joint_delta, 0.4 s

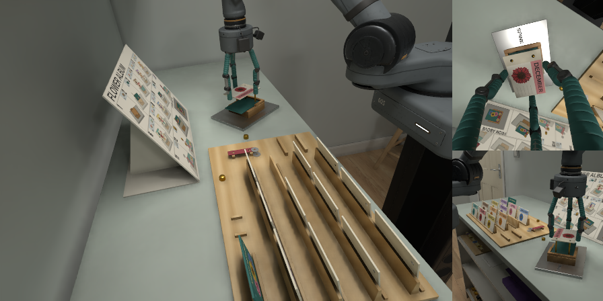R joints 1 54 35 92 -17 63 -139, 446 -329 92, 0 1 -100, -92 39 1, 87. Torso joints 747. Camera 606 514 461, -9 -81 -58, -98 17 -9

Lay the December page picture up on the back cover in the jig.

R497504509505506484504489
